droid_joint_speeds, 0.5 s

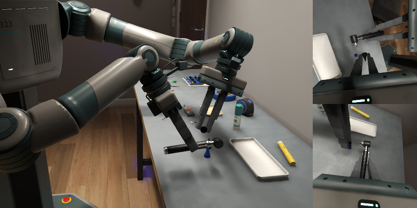R joints 65 6 -68 98 -139 92 30, 662 117 88, 47 23 -85, 68 -71 18, 22. L joints 67 38 -54 85 -89 100 -9, 648 212 100, -14 -38 -91, -76 -55 34, 18. Torso joints 656. Camera 976 -477 467, -55 75 -37, 81 59 1

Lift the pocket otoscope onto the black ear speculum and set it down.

[0.10, 0.03, -0.16, 0.19, -0.09, 0.09, 0.17, 1.00, 0.06, -0.09, -0.02, -0.10, -0.02, 0.02, 0.02, 1.00, 0.000]
